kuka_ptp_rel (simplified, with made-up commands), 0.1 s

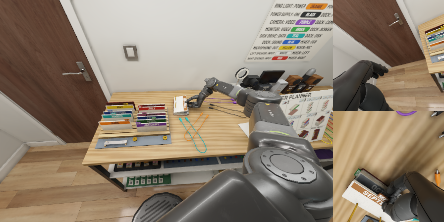R joints 67 64 -81 51 -56 66 -83, 532 -481 47, 50 79 -35, -21 -29 -93, 0, tips 15 39 124, 24 53 125, 6 54 125, -11 43 56, -22 42 51. L joints 32 119 19 117 121 -86 33, 272 340 477, 0 0 -100, -100 0 0, 96, tips 15 12 123, 21 -106 124, 4 -106 125, -13 -107 122, -28 -104 102. Torso joints 308. Base. Head -30 44. Camera 76 -42 581, 61 -36 -71, -50 -87 1

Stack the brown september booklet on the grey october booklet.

R: PTP_REL {A1 -0.10, A2 0.09, A3 0.02, A4 0.09, A5 0.04, A6 -0.06, A7 -0.05}
